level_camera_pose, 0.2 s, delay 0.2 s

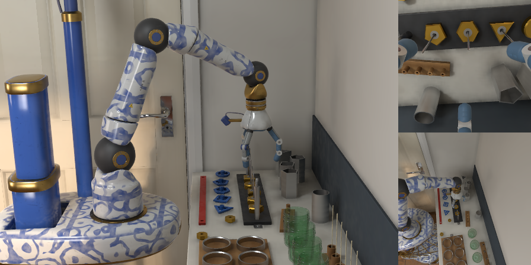R 155 560 1781, 1 100 1, 56 -1 83, 102, tips 0 -62 147, 49 29 147, -50 29 147. Base. Camera 720, -1 26 97, 100 3 0
R539640695501600501556499583102t500500500i500500500m500500500 B500500500

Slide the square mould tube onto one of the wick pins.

R544637702501600501558499581070t500513500i484490500m516490500
